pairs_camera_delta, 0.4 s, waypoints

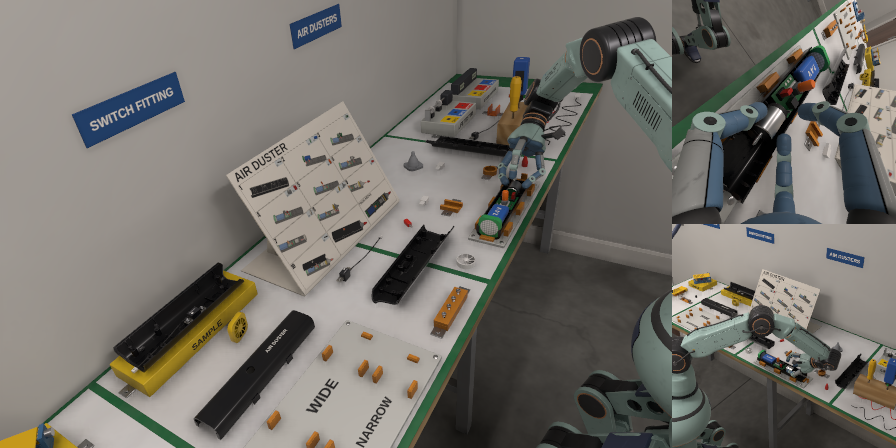R 447 -113 1224, -39 89 -25, -92 -38 6, 38, tips 0 -29 147, 23 13 147, -22 13 146. Base. Camera 1498, -12 -83 -55

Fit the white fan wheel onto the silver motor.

position x=+14 y=-23 z=-13 grip=+1 thumb thumb_x=+0 thumb_y=+2 thumb_z=+0 index index_x=+1 index_y=+1 index_z=+0 middle middle_x=-1 middle_y=+1 middle_z=+0
